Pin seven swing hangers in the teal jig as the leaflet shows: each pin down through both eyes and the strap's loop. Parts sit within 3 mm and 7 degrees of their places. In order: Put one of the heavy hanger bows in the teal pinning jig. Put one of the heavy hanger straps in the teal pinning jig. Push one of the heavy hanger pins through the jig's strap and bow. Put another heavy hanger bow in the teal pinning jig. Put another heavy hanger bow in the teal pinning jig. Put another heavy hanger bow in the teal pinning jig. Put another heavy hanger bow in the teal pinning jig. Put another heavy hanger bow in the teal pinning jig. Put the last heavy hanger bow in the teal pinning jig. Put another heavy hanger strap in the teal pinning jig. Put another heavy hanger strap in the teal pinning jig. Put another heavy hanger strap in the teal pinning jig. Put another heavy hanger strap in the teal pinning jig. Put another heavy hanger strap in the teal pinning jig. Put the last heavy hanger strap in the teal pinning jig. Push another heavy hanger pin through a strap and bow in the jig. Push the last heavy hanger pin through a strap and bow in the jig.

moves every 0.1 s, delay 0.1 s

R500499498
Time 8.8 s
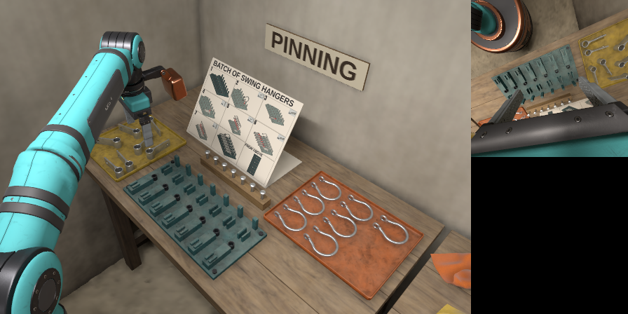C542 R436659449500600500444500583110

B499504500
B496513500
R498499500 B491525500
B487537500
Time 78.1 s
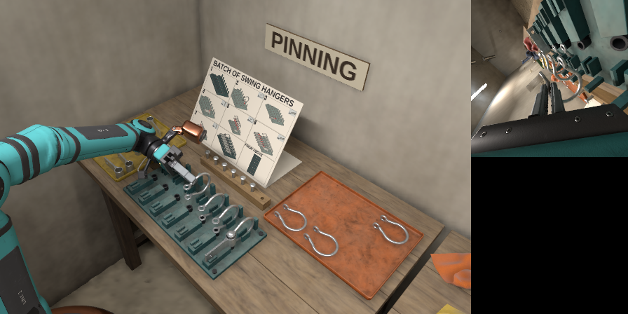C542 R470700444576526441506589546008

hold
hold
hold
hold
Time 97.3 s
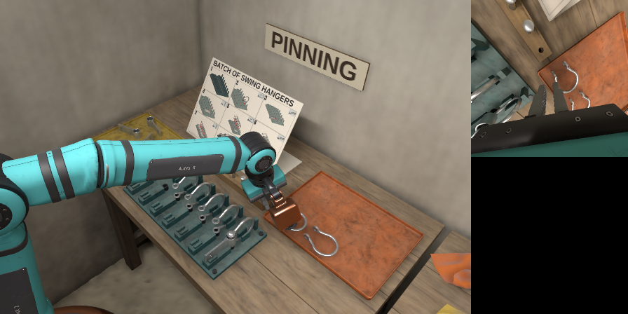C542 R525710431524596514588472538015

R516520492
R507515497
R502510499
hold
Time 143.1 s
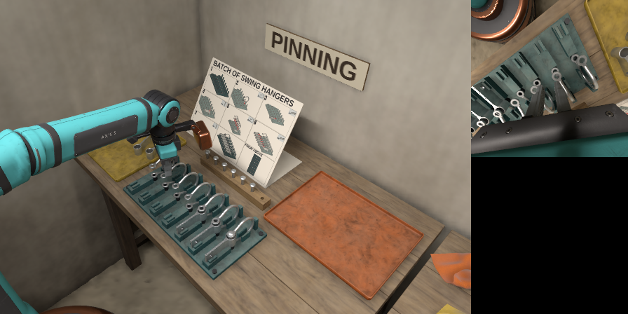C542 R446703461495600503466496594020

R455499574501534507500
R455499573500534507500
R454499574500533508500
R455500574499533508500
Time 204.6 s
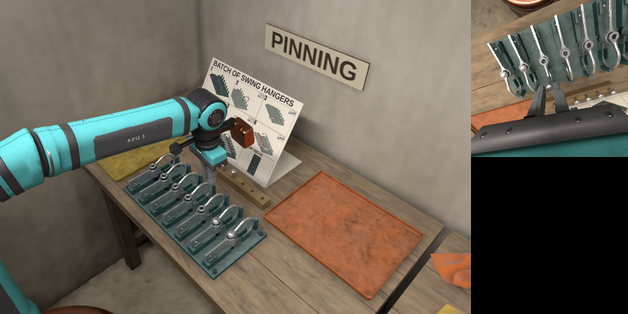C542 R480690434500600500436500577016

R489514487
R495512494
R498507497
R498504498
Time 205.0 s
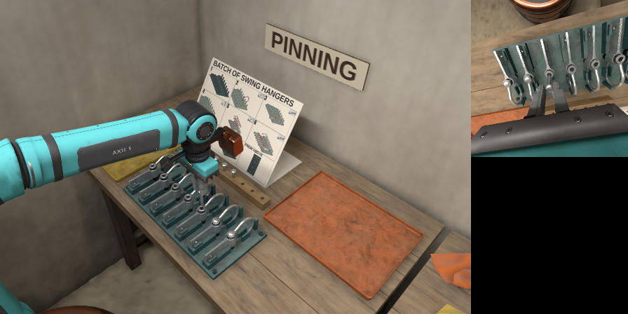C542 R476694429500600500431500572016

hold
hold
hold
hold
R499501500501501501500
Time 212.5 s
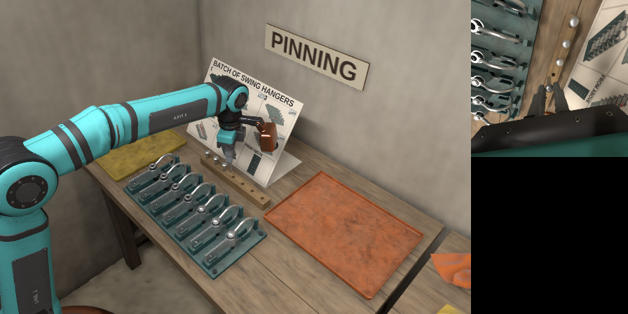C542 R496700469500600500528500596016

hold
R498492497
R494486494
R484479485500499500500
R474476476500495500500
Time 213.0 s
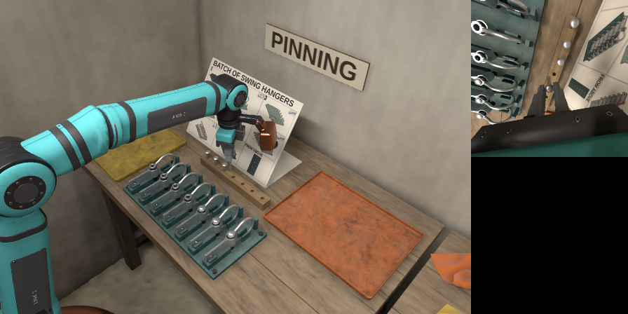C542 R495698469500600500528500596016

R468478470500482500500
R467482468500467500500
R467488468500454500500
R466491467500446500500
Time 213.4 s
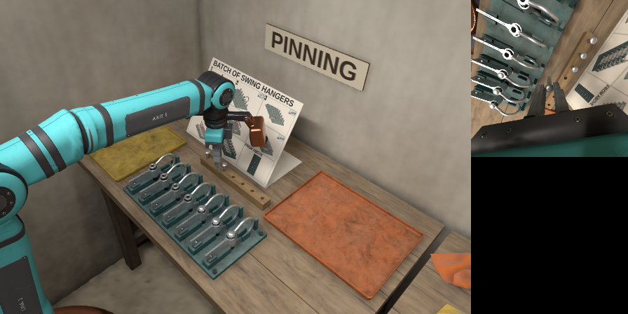C542 R485691459501600500506500600016

R465494467500444500500
R465496467500446500500
R465498466500457501500
R465501466500470501500
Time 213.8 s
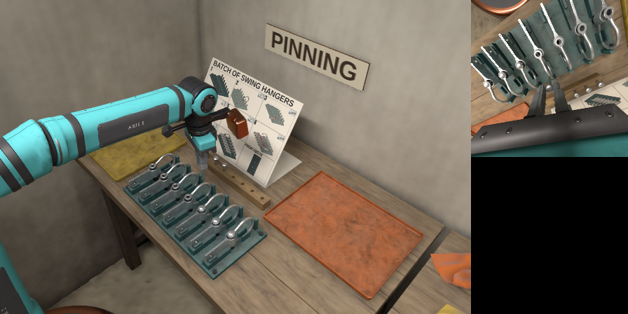C542 R474690449501600501447500585016

R470506471500483501500
R478512479
R487513488
R494512494
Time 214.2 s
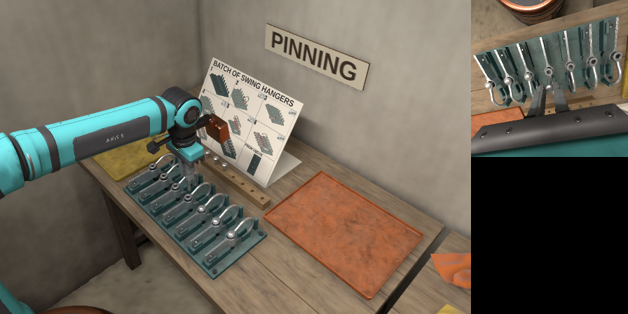C542 R465692440500600501431499573016

R497507497
R499504499
R499502499
hold
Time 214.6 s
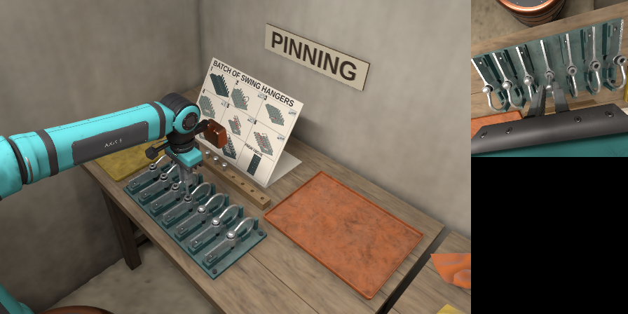C542 R465695439499600500431499573016

hold
hold
R499501499501500499500
R499503499502499499500
R499507499
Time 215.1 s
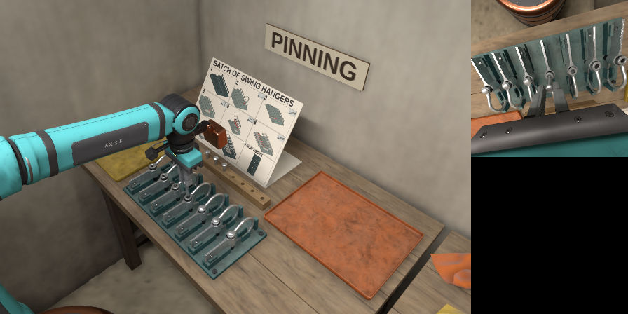C542 R464696439500600501431499573016

R499510499
R500515499
R499519499
R499521500
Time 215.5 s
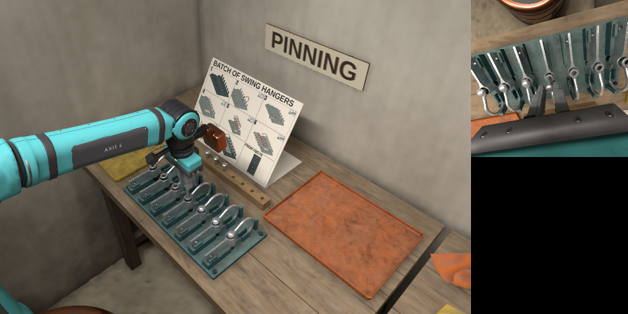C542 R464700439500600502431499572016

R499521500
R499519499
R500516499
R500513499
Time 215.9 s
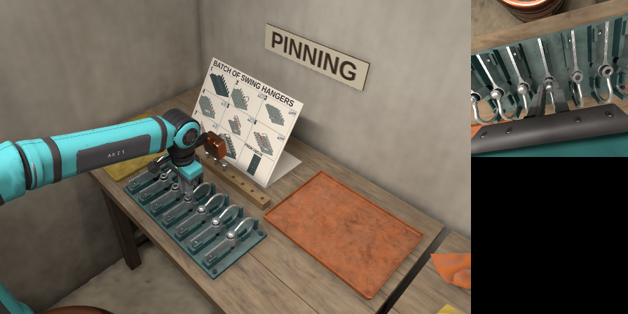C542 R464707439500600502431499572016

R499511499
R499507499
hold
hold
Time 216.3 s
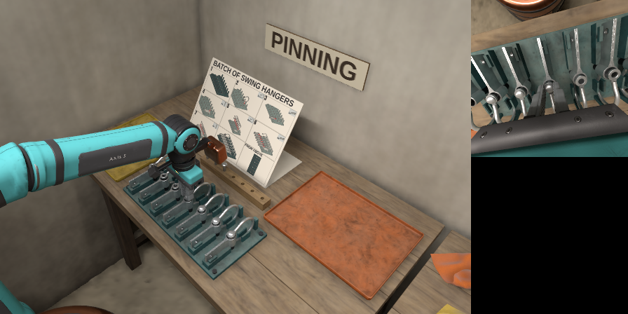C542 R464710439500600502431499572016

hold
R500499500500500500514
R500499500500500500512
hold
hold
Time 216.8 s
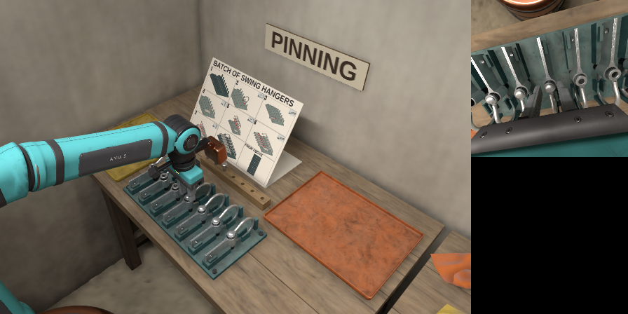C542 R464710439500600502431499572028

R499498499
R499492499
R500485501
R504478507500502500500
R510475516500507500500
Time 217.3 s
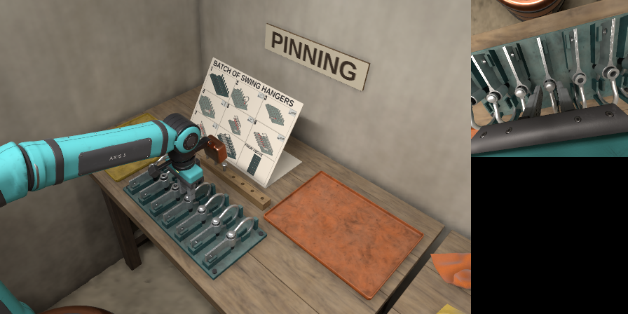C542 R465709439500600502431499572028

R519480529499520500500
R527487541499534501500
R534494551499547501500
R537498556499555501500
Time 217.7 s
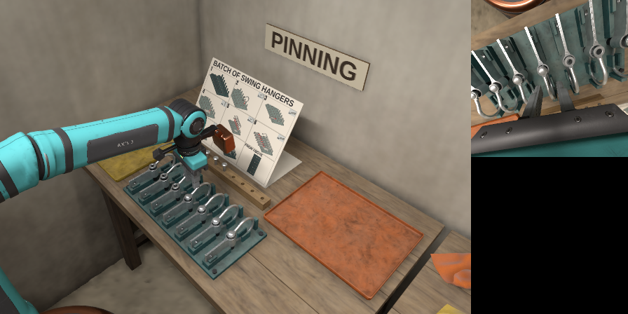C542 R469702447500600501444499583028

R538499558499558500500
R538500558499556500500
R535503554499544499500
R531508546500529499500
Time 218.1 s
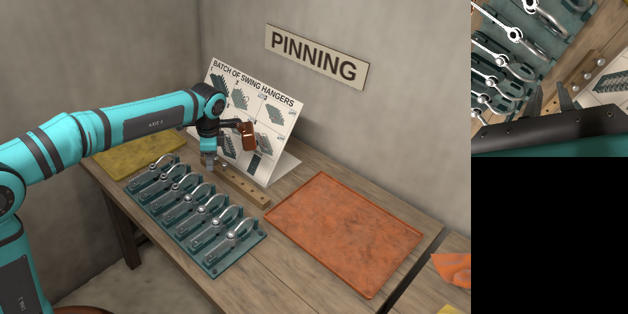C542 R482702466500600500503500600028

R522514533
R513518520500506500500
R506517509
R502513504
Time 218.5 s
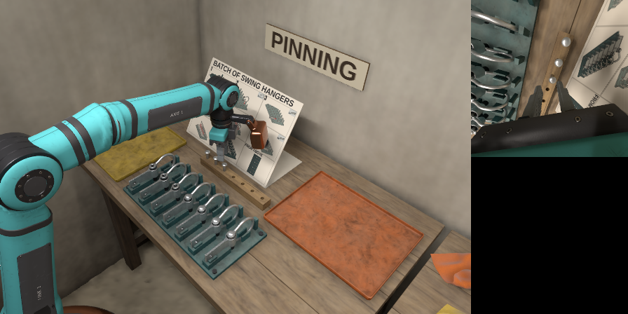C542 R490706478500600499528501596028

R500507501
R500504499
hold
hold
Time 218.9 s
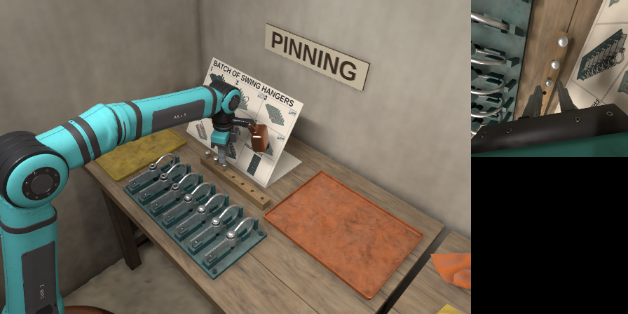C542 R490709480500600499529501596028

hold
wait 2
R500502499501500500500
R500506498
R500510498501499499500
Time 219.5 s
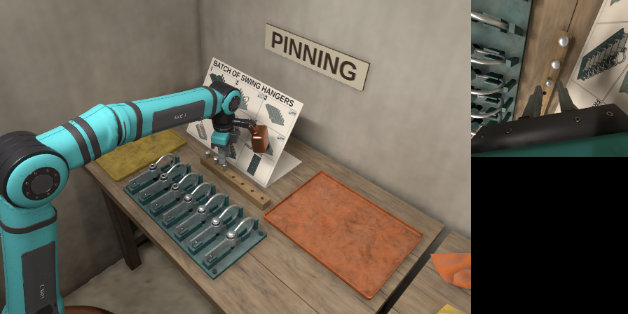C542 R491710480500600499529501596028

R500512498
R500511499
R500508499
hold
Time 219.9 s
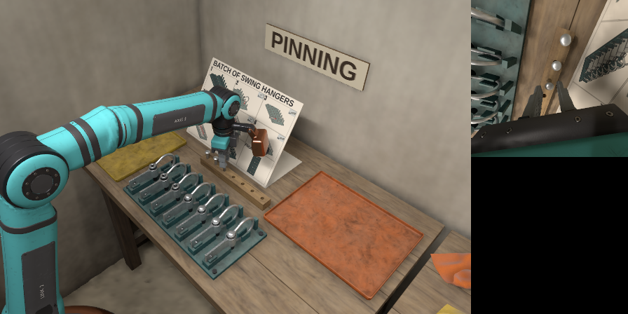C542 R491714479501600500528500596028

hold
hold
R499499499500500500472
hold
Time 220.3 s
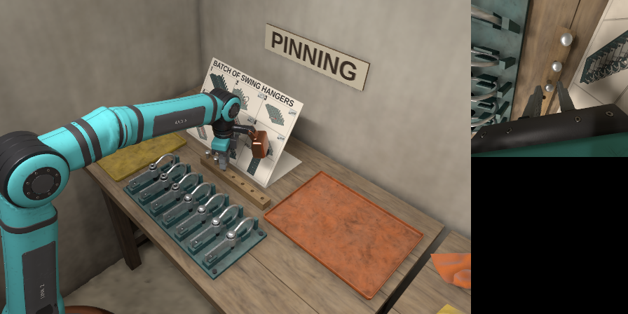C542 R491715479501600500528500596028

hold
hold
R500498499
R500493499
R500487499
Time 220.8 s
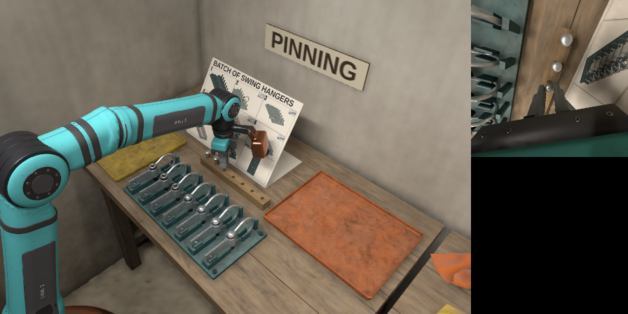C542 R491715479501600500528500596016

R500479499
R499473499
R498467498
R496466496
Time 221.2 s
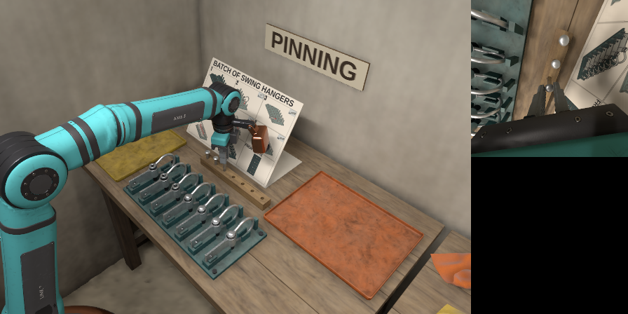C542 R491709479501600500528500596016

R493471494
R491479492
R492488493
hold
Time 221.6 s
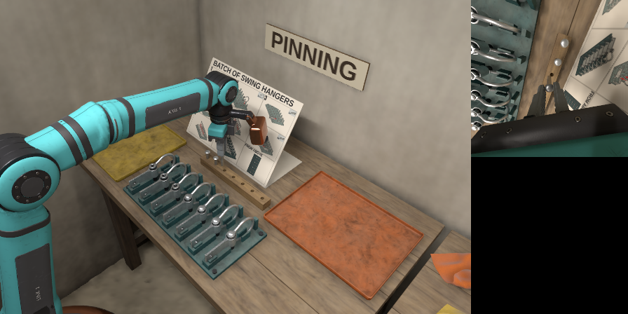C542 R489701478501600500528500596016

R498497498
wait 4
R500498498
hold
hold
hold
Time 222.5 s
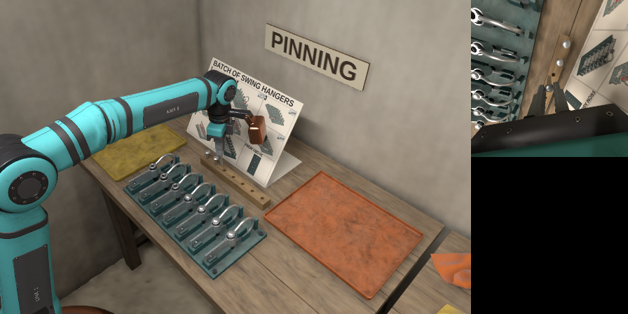C542 R488700477501600500528500596016

R498492498
R494486495
R483479487501499500500
R472477478500495500500
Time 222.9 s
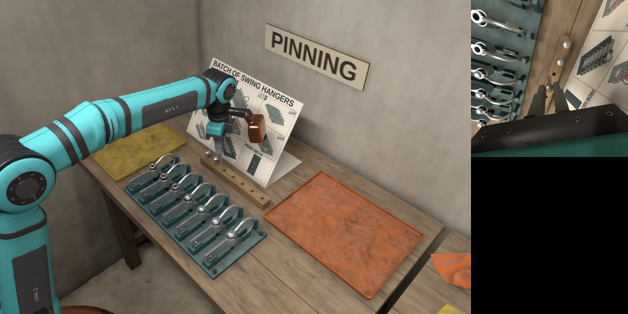C542 R487698476501600500528500596016

R465478473500482500500
R463482471500468501500
R463487471500454501500
R462491470500446501500
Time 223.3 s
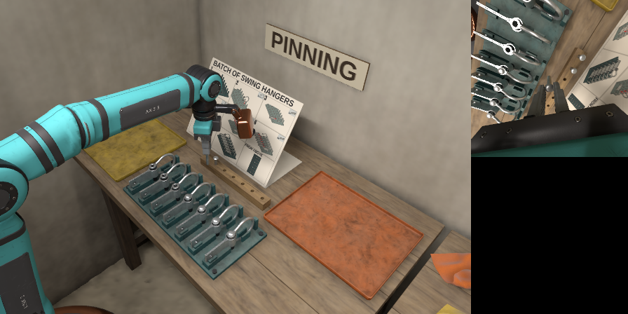C542 R477691468500600500506500600016

R462494470500443500500
R462496471500446500500
R461498470500457500500
R461501470500470501500
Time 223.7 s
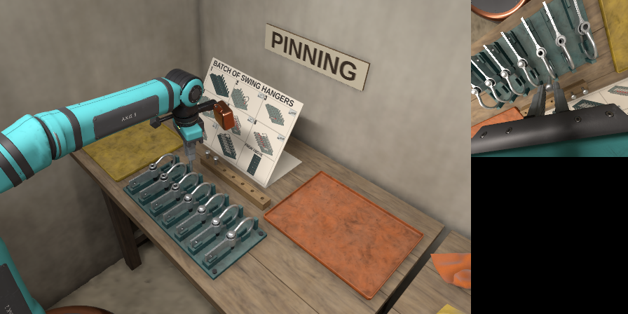C542 R465690459500600500447500585016

R467507474
R476512481500493501500
R486514489
R494512495
